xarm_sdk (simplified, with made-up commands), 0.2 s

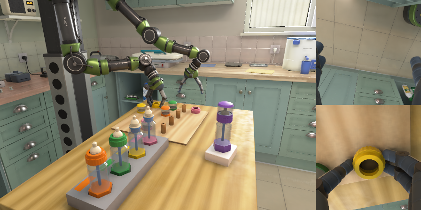R 446 -46 885, 0 0 -100, -95 33 0, 41, tips 0 -30 145, 12 29 147, -12 28 147. L 601 221 895, 0 0 -100, -100 0 0, 126, tips 0 75 145, 12 -74 147, -12 -74 147. Base. Camera 748 -1087 1262, -26 91 -33, 96 26 -2
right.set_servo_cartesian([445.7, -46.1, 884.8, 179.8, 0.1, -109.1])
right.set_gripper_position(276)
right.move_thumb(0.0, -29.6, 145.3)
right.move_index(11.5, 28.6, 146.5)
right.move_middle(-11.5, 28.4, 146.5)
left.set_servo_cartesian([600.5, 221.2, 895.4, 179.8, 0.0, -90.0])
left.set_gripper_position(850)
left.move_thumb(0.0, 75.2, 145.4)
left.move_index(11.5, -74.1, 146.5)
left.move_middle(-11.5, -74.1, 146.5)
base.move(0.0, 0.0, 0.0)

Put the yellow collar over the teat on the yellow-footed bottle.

right.set_servo_cartesian([446.7, -50.9, 900.2, 179.8, 0.1, -109.1])
right.set_gripper_position(167)
right.move_thumb(0.0, -16.6, 141.5)
right.move_index(11.5, 19.6, 144.5)
right.move_middle(-11.5, 19.1, 144.6)
left.set_servo_cartesian([600.6, 221.1, 895.5, 179.8, 0.0, -90.0])
base.move(0.1, 0.0, 0.0)
